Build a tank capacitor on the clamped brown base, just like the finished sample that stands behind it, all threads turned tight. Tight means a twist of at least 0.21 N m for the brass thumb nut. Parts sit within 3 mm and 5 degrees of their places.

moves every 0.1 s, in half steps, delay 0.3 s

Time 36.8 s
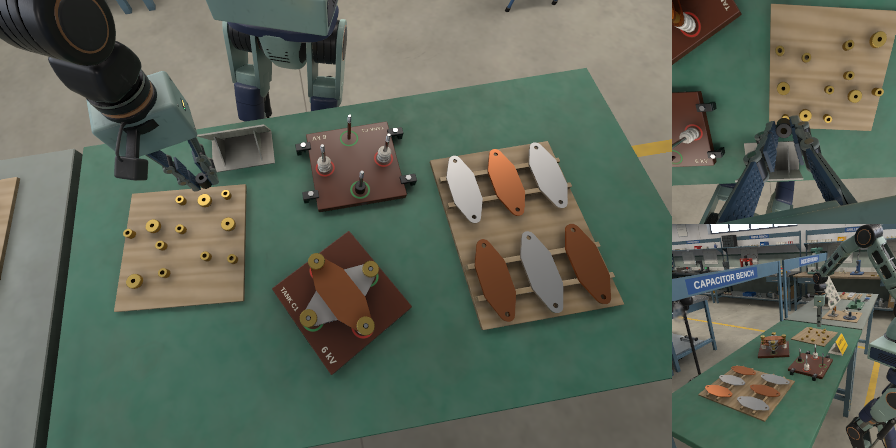C571 R444613312500600499407499462021e463492381

R593498560
R595500558
R593500560
R592500558
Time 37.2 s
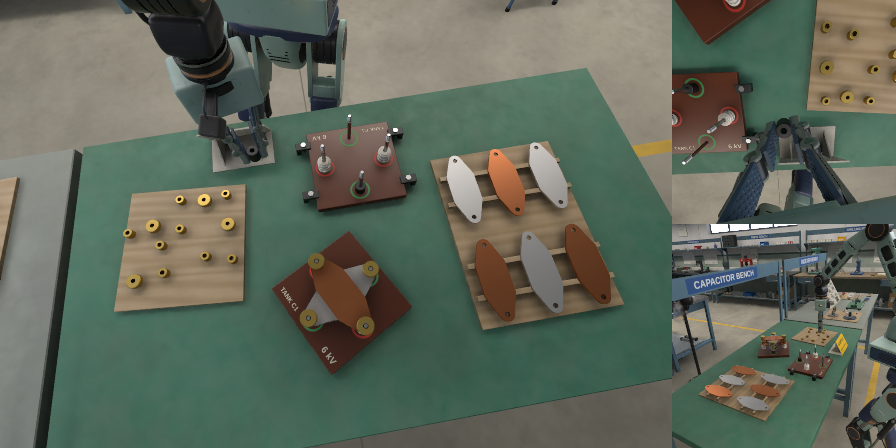C571 R467613327500600499407499462021e469485395

R595498558
R591500556
R583506552
R567514542
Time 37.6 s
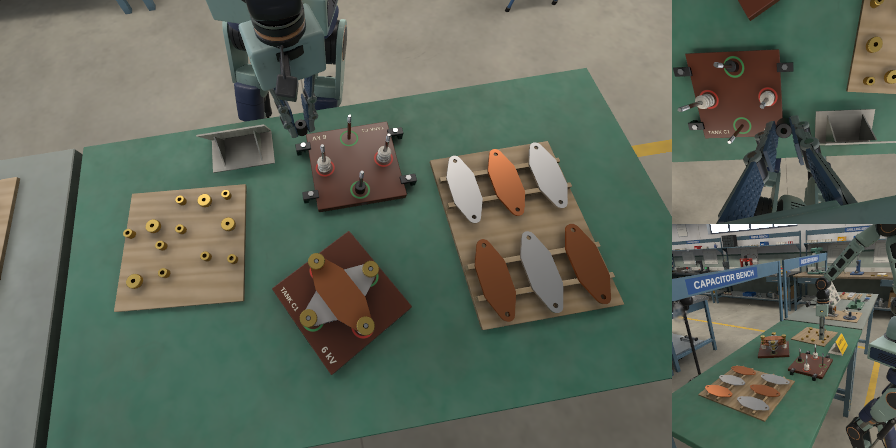C571 R488613340500600499407499462021e472483403

R541518524
R519520511e519506495
R504514505
R501504502
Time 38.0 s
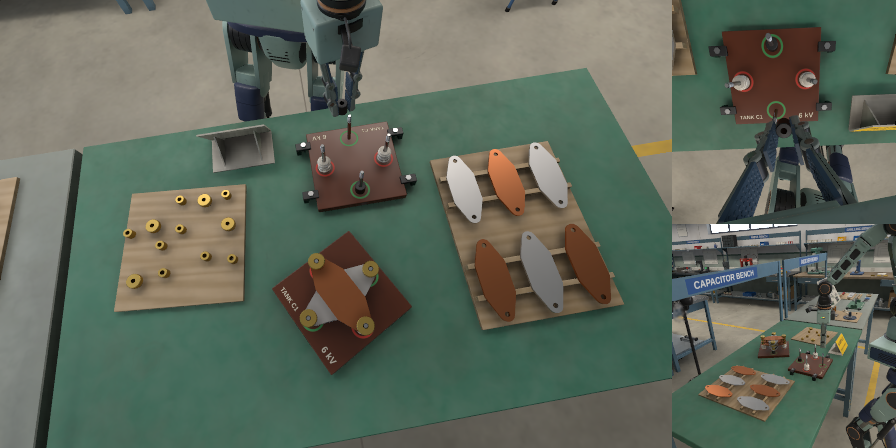C571 R503614349500600499407499462021e475483406

hold
hold
R499508498
R499516498
